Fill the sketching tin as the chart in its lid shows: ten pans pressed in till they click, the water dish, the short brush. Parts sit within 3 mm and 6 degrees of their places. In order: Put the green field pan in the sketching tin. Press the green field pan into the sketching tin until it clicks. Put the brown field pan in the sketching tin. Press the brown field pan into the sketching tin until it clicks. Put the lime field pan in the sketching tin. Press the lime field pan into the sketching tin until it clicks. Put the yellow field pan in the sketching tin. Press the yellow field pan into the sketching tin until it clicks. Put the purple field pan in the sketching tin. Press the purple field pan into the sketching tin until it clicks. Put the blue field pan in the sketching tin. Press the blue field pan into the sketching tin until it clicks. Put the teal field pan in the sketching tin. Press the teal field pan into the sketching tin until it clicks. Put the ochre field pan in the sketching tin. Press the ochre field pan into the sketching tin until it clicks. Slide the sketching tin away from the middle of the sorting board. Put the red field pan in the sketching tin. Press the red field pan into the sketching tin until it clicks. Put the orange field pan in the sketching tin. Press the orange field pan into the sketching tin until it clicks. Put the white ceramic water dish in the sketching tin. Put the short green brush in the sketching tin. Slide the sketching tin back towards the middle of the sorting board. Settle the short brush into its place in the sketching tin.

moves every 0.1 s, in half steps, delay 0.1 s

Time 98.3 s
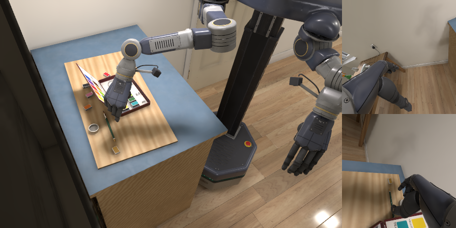C550 R469688403489599507477504403030t515516624i515578625m506544574r490540566l479539559e553622438 L602658350500600500550500586096t515512623i521394624m504394625r487393622l472396602e674655391

R493452459499464506500e468484507
R494456457497464505500e463486508
R495464454497466505500e457494506
R495490452497466505500e456510504
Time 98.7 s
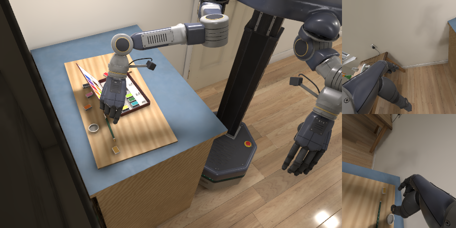C550 R468678393483598502504503400030t515516624i515578625m506544574r490540566l479539559e546619439 L602658350500600500550500586096t515512623i521394624m504394625r487393622l472396602e674655391

R495516454497464505500e452522503
R498542467497464505500
R499556479495466505500
R498564489495466505500
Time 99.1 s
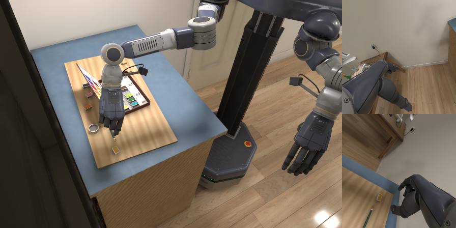C550 R467683383479598495531502405030t515516624i515578625m506544574r490540566l479539559e536623440 L602658350500600500550500586096t515512623i521394624m504394625r487393622l472396602e674655391

R499566496495466503500
R500572498495470503500e461540509
R500576500495476503500
R500560502498486501500
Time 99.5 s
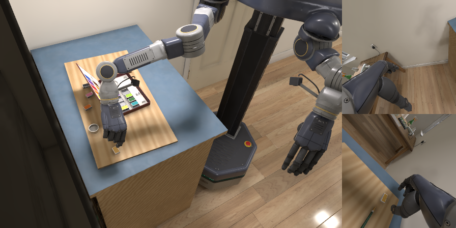C550 R466699381478597487553500415030t515516624i515578625m506544574r490540566l479539559e528632441 L602658350500600500550500586096t515512623i521394624m504394625r487393622l472396602e674655391

R500542502
R502526500
R501518502
R501508504
